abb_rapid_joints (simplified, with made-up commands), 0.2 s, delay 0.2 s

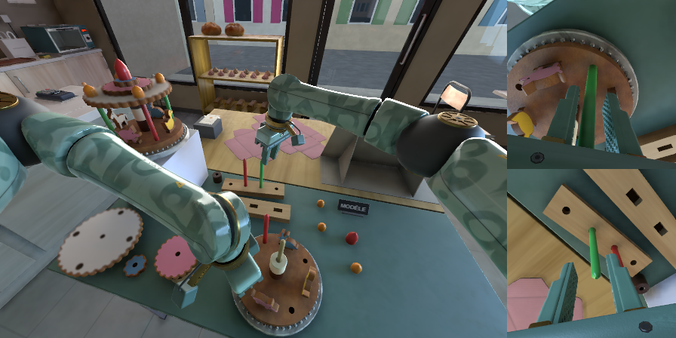R joints 102 10 -92 58 123 -98 32, 626 -50 181, 10 11 -99, -71 70 0, 31. L joints 110 18 -109 132 102 -79 82, 314 23 120, 8 -13 -99, 84 55 -1, 25. Torso joints 292. Base. Head 0 41. Camera 169 0 535, 75 0 -66, 0 -100 0
T_ROB_R: MoveAbsJ [102.1,10.0,-92.3,57.9,122.8,-97.5,32.2], v10, fine, tool0;
T_ROB_R: g_MoveTo 31.0;
T_ROB_L: MoveAbsJ [109.5,18.0,-108.7,132.4,102.1,-79.4,81.7], v10, fine, tool0;
T_ROB_L: g_MoveTo 25.1;
Set_torso [292.1];
Set_base [0.0,0.0,0.0];
Set_head [-0.1,41.2];

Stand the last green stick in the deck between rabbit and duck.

T_ROB_R: MoveAbsJ [100.2,6.8,-92.1,52.6,121.2,-96.3,29.5], v150, fine, tool0;
T_ROB_L: MoveAbsJ [114.6,19.5,-105.8,134.2,108.8,-79.8,80.8], v150, fine, tool0;
Set_base [-0.1,0.1,0.0];
